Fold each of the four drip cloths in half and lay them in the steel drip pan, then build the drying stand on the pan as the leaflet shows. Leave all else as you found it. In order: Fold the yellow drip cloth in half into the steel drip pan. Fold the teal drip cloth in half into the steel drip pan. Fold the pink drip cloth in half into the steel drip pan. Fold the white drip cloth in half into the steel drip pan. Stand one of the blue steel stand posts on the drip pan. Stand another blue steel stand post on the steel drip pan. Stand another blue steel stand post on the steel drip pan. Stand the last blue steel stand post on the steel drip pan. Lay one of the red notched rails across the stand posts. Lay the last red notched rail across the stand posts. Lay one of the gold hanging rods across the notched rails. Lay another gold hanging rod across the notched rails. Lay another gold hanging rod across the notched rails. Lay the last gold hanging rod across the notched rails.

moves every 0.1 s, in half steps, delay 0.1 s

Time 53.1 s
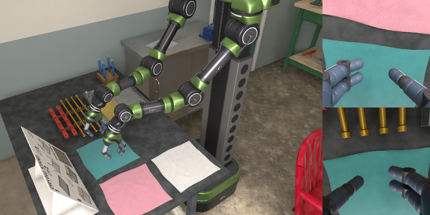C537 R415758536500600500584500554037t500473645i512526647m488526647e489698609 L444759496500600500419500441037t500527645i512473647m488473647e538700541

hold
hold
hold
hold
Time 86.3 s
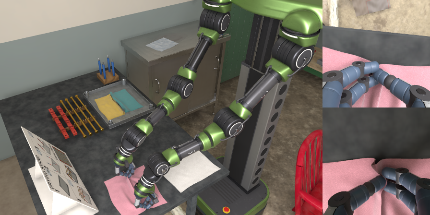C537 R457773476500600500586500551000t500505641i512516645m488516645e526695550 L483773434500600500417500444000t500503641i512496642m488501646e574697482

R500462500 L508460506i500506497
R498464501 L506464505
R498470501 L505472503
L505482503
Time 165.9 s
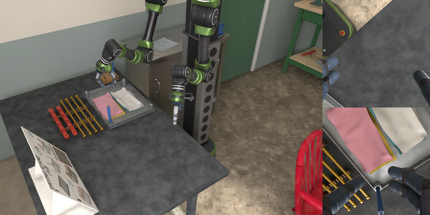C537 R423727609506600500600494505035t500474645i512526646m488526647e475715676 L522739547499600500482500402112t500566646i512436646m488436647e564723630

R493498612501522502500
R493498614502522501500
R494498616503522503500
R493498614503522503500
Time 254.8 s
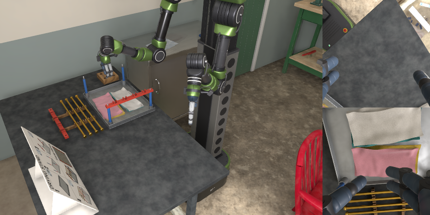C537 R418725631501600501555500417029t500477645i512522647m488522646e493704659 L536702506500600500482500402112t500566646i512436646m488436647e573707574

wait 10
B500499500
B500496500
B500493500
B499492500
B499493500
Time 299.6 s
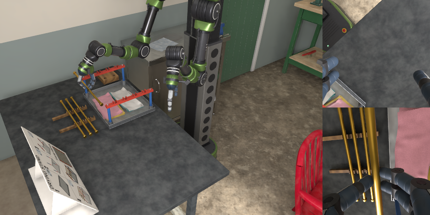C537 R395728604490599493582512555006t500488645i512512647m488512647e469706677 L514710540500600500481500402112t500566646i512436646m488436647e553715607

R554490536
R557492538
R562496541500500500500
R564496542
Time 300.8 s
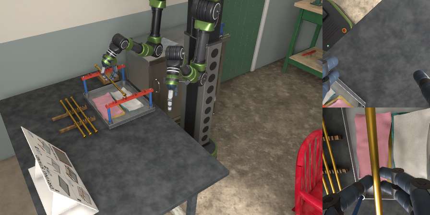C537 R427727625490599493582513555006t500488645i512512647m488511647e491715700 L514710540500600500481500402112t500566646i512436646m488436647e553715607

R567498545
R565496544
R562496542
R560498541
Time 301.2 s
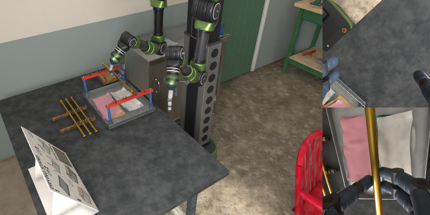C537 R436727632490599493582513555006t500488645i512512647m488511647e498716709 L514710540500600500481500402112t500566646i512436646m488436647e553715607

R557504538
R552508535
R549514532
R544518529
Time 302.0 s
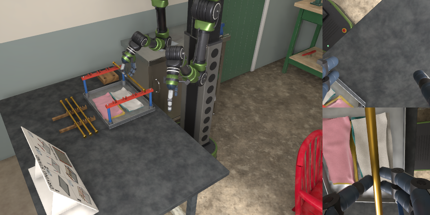C537 R451732641490599493582512555006t500488645i512512647m488511647e506714725 L514709540500600500481500402112t500566646i512436646m488436647e553715607

hold
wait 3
R501498504
R502502506500498500500
R504504505
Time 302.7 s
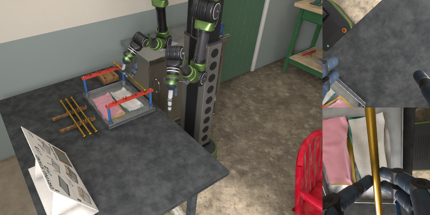C537 R451733641490599493582512555006t500488645i512512647m488511647e506714726 L514710540500600500481500402112t500566646i512436646m488436647e553715607

R504506505
R503506503
R501506504
R501506502
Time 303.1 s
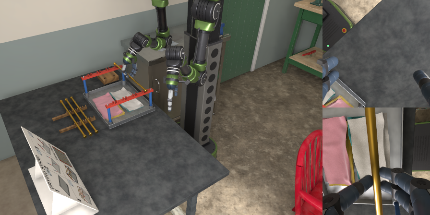C537 R451734642490599493582512556006t500488645i512512647m488511647e507713727 L514710540500600500481500402112t500566646i512436646m488436647e553715607

R501506502
R502504501
R502504501
R502504501
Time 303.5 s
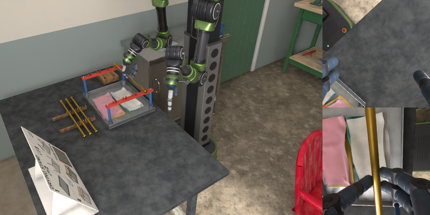C537 R451735642490599493582512556006t500488645i512512647m488511647e507713728 L514710540500600500481500402112t500566646i512436646m488436647e553715607

R502504501
R501502502
R501502502
hold
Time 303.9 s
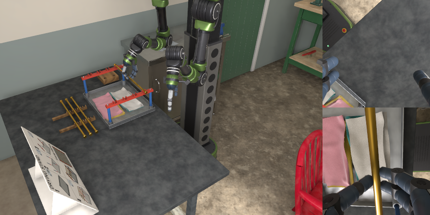C537 R451736642490599493582512556006t500488645i512512647m488511647e507713728 L514710540500600500481500402112t500566646i512436646m488436647e553715607

hold
hold
Rt500507497i500493497m500493497
Rt500501500i500500501m500500501
Rt500498500i500502500m500502500
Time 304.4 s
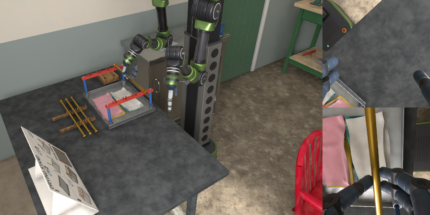C537 R451737642490599493582512556007t500487645i512512647m488512647e507713728 L514710540500600500481500402112t500566646i512436646m488436647e553715607

R502498501t500497500i500503500m500503500
R502490501t500496500i500503499m500503499
R502480501t500495500i500505499m500506499
R501468502i500504500m500504500
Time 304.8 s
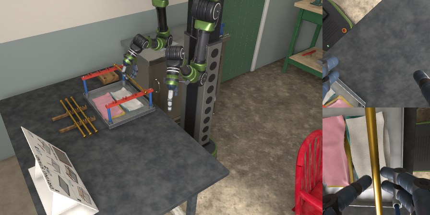C537 R451735642490599493582512556017t500483645i512517646m488517646e507713728 L514710540500600500481500402112t500566646i512436646m488436647e553715607

R501462502m500503500
R501462502
R502466501
R502478501t500499500
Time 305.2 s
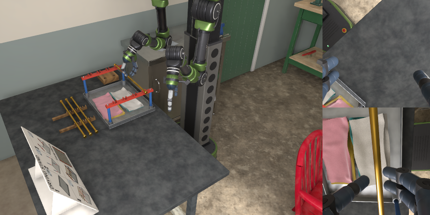C537 R451729642490599493582512556020t500481645i512518647m488518647e506714725 L514710540500600500481500402112t500566646i512436646m488436647e553715607

hold
hold
R501498504
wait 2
R490496495
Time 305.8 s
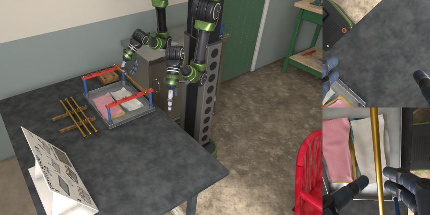C537 R451728642490599493582512556021t500480645i512518647m488518647e506714725 L514710540500600500481500402112t500566646i512436646m488436647e553715607

R479496485i500499500m500499500
R466494476i500500499m500499500
R461494472i500501500m500499500
R456492469i500501500m500501500
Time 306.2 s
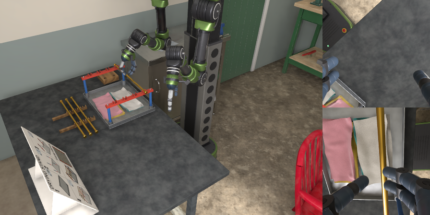C537 R447728639491599493582512556021t500480645i512518646m488518647e503715719 L514710540500600500481500402112t500566646i512436646m488436647e553715607

R451492468m500499500
R449492467t500503499i500498499m500497499
R446494465t500499500i500501500m500499500
R441496463501502502500t500503499i500498499m500498499
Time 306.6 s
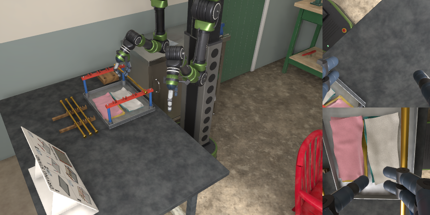C537 R439727634491599493582512556019t500481645i512518646m488516646e499716710 L514710540500600500481500402112t500566646i512436646m488436647e553715607

R439496461t500500501i500500501m500501501
R436496458t500502500i500498500m500498500
R436498458t500506498i500495499m500495498
R433498457t500500501i500500501m500501500
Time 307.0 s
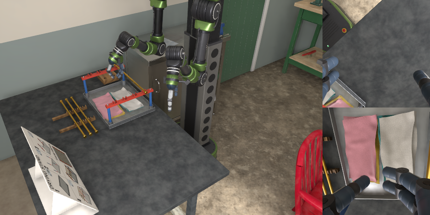C537 R428726626490599493582512555015t500483645i512516646m488515646e492715700 L514710540500600500481500402112t500566646i512436646m488436647e553715607

R431498455i500501500m500501500
R428500454i500502501m500503502
R424504453498502501500t500499500m500502501
R422508452
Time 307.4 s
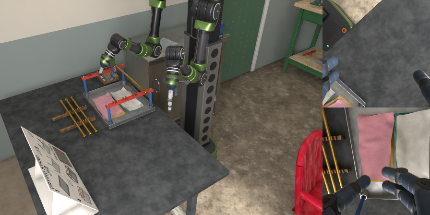C537 R418727619490599494582512555017t500482646i512517646m488516647e484713691 L514710540500600500481500402112t500566646i512436646m488436647e553715607

R419512450i500499500
R420516452
R422518454m500499500
R425522455
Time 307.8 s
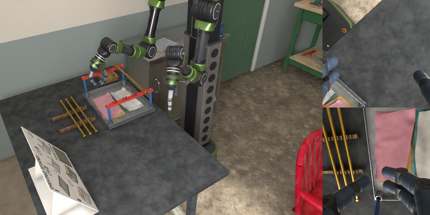C537 R404729610490599493583512555017t500482645i512516647m488517647e475709683 L514710540500600500481500402112t500566646i512436646m488436647e553715607

R430524458
R439528461
R447530467
R454540472
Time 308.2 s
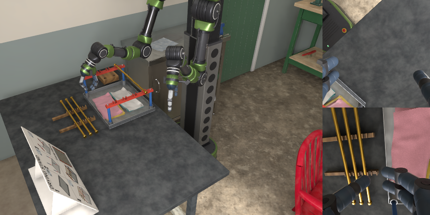C537 R392734602490599493583512555017t500482645i512516647m488516647e468705677 L514710540500600500481500402112t500566646i512436646m488436647e553715607

R459548472
R464560475
R467568478
R472572483
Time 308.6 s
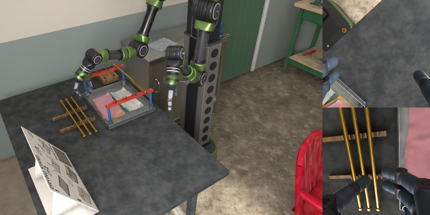C537 R385743598490599493583512555017t500482645i512516647m488516647e464702673 L514710540500600500481500402112t500566646i512436646m488436647e553715607

R480572487
R485566492
R491562496
R496558499
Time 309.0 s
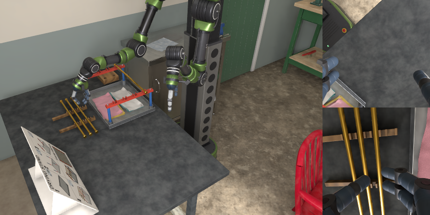C537 R382754596490599493583512555017t500482645i512516647m488516647e462700672 L514710540500600500481500402112t500566646i512436646m488436647e553715607

R498554499
R498548499
R500542500
R501528502
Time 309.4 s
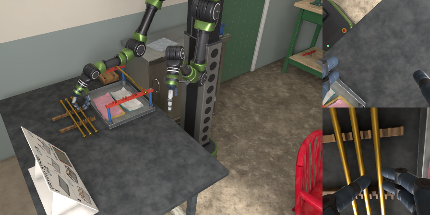C537 R381763595490599493583512555017t500482645i512516647m488516647e461700671 L514710540500600500481500402112t500566646i512436646m488436647e553715607

hold
hold
hold
R502508501
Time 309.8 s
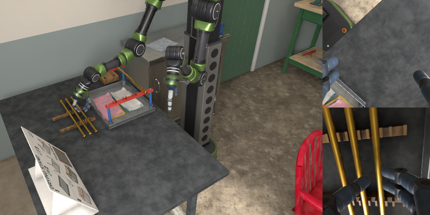C537 R381766595490599493583512555017t500482645i512516647m488516647e461700671 L514710540500600500481500402112t500566646i512436646m488436647e553715607

R502518501500498500500
R502524501
R501524502
R501520504
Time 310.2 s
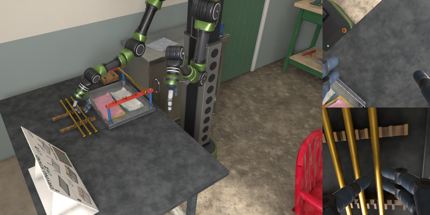C537 R381769595490599493582512555017t500482645i512516647m488516647e461699670 L514710540500600500481500402112t500566646i512436646m488436647e553715607

R501516504
R501512502
R501508502
hold
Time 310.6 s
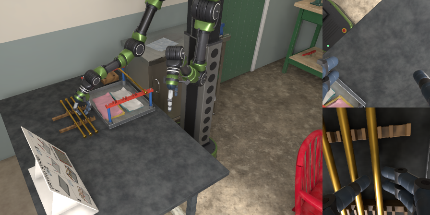C537 R381771595490599493582512555017t500482645i512516647m488516647e460699670 L514710540500600500481500402112t500566646i512436646m488436647e553715607

hold
hold
Rt500504500i500496500m500495500
Ri500495500m500494500
Rt500504500i500495500
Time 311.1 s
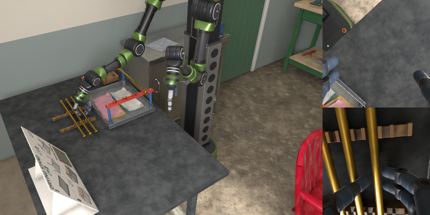C537 R381772595490599493582512555012t500485645i512514647m488514647e460699670 L514710540500600500481500402112t500566646i512436646m488436647e553715607

Rt500504500i500499500m500499499
Rt500501500i500499500m500498499
Rt500506498i500495498m500493498
Rt500511495i500489496m500488496
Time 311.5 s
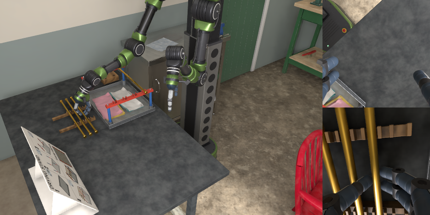C537 R381772595490599493582512555009t500487645i512513647m488513647e460699670 L514710540500600500481500402112t500566646i512436646m488436647e553715607

Rt500515492i500487494m500486494
Rt500514493i500488495
Rt500514493i500487495m500486494
Rt500514494
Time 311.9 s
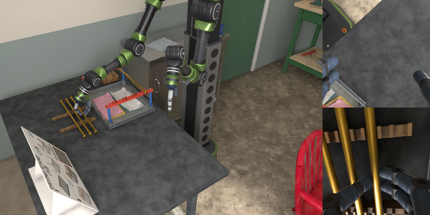C537 R381772595490599493582512555006t500488644i512512646m488511647e460699670 L514710540500600500481500402112t500566646i512436646m488436647e553715607

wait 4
R501496502
hold
hold
R501492502
R501486502
R501480502
R502474501
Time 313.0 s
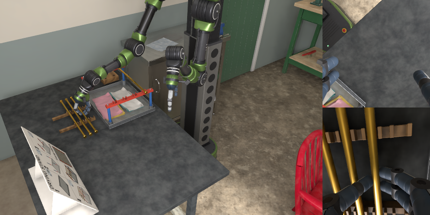C537 R381771595490599493582512555006t500488644i512511647m488511647e460699670 L514710540500600500481500402112t500566646i512436646m488436647e553715607

R502466501
R502458501
R501452502
R501450502
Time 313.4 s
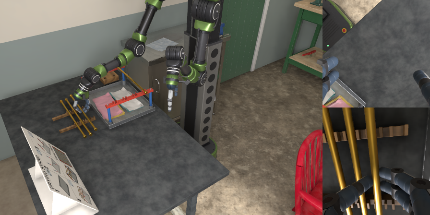C537 R381765595490599493582512555006t500488644i512511647m488511647e461700671 L514710540500600500481500402112t500566646i512436646m488436647e553715607

R503448503
R503444503
R506438505
R506432505
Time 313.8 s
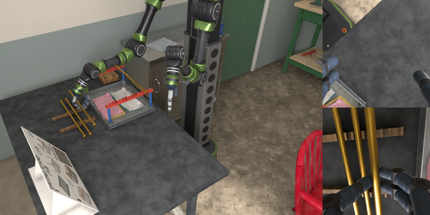C537 R382757595490599493582512555006t500488644i512511647m488511647e462700672 L514710540500600500481500402112t500566646i512436646m488436647e553715607

R508426506
R510422505
R512418507
R515416510
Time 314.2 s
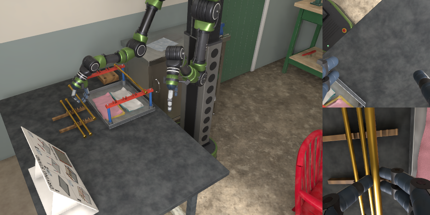C537 R383745596490599493582512555006t500488644i512511647m488511647e463701672 L514710540500600500481500402112t500566646i512436646m488436647e553715607

R520418513
R526422518
R541428526
R554436536
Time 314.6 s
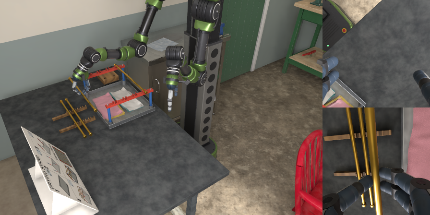C537 R388731599490599493582513555006t500488644i512511647m488511647e464702673 L514710540500600500481500402112t500566646i512436646m488436647e553715607

R567454543
R572472548
R575488551
R576494553
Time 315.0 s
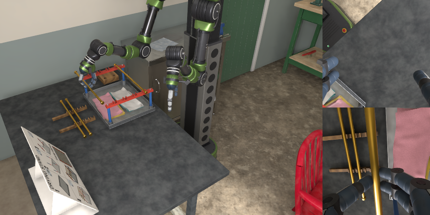C537 R398727605490599493582513555006t500488644i512511647m488511647e471707679 L514710540500600500481500402112t500566646i512436646m488436647e553715607

R578496553
R578496553
R578496553
R578496553
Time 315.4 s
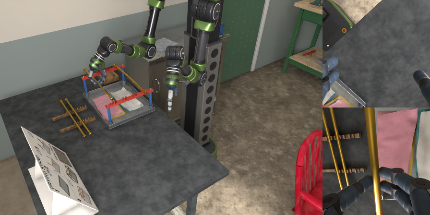C537 R412727615490599493582513555006t500488644i512511647m488511647e480712688 L514710540500600500481500402112t500566646i512436646m488436647e553715607

R575498551
R573498550
R570498547
R567498545
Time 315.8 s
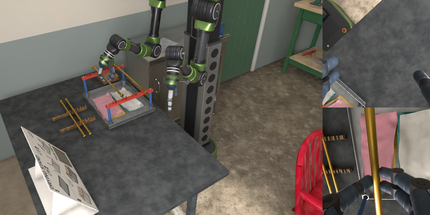C537 R422727622490599493582513555006t500488644i512511647m488511647e489714697 L514710540500600500481500402112t500566646i512436646m488436647e553715607

R560500541
R557504538
R551510533
R547518532i500486494m500487495
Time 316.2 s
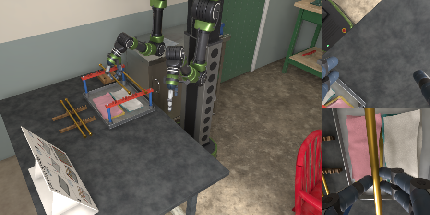C537 R431728628490599493582513555006t500488644i512511647m488511647e495716705 L514710540500600500481500402112t500566646i512436646m488436647e553715607

R541522528
R536520525
R526514518
hold
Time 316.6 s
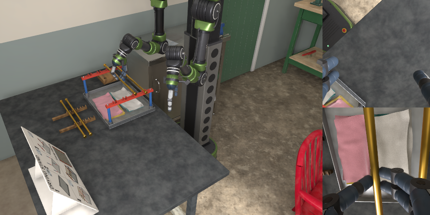C537 R438732632490599493582512555006t500488644i512511647m488511647e500716712 L514709540500600500481500402112t500566646i512436646m488436647e553715607

hold
hold
R501496502
hold
hold
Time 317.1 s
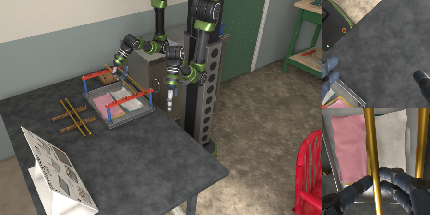C537 R438732632490599493582512555006t500488644i512511647m488511647e500716712 L514710540500600500481500402112t500566646i512436646m488436647e553715607

R501500504
R503504503
R503506503
R503506503
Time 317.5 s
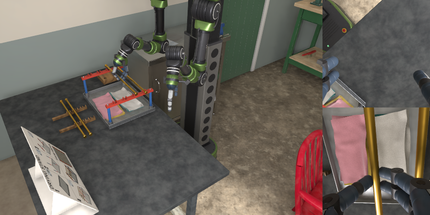C537 R438733633490599493582512555006t500488644i512511647m488511647e500716713 L514710540500600500481500402112t500566646i512436646m488436647e553715607

R501506504
R501506502
R501506502
R502506501
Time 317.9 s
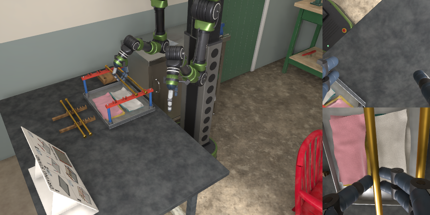C537 R438735633490599493582512555006t500488644i512511647m488511647e501716713 L514710540500600500481500402112t500566646i512436646m488436647e553715607

R502506501
R502506501
hold
R501502502
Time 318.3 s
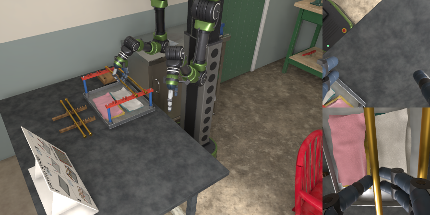C537 R438736633490599493582512555006t500488644i512511647m488511647e501715714 L514710540500600500481500402112t500566646i512436646m488436647e553715607

R501502502
hold
hold
hold
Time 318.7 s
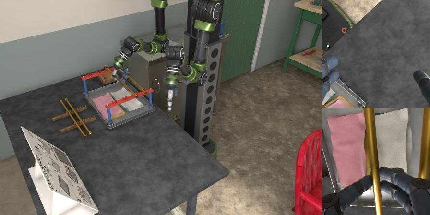C537 R438736633490599493582512555006t500488644i512511647m488511647e501715714 L514709540500600500481500402112t500566646i512436646m488436647e553715607

R501502502t500507497i500493497m500493497
Rt500501500i500499500m500500501
R502500501t500498500i500502500m500502500
R502498501t500497500i500503500m500503500
R501490502t500496500i500504500m500504499
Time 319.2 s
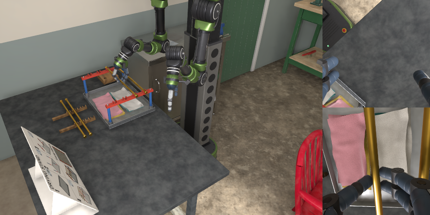C537 R438737633490599493582512555010t500486645i512513647m488513648e501715714 L515710540500600500481500402112t500566646i512436646m488436647e553715607

R501480502t500495500i500506500m500506500
R501468502m500505500
R503462503i500503500
R503462503
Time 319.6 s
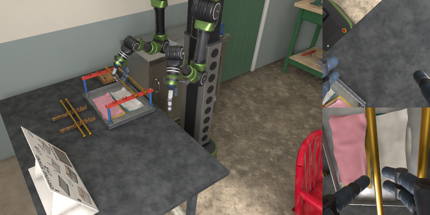C537 R438733633490599493582512555020t500481645i512518647m488518647e500716713 L514710540500600500481500402112t500566646i512436646m488436647e553715607

R503466503t500500501
R501478502
hold
hold
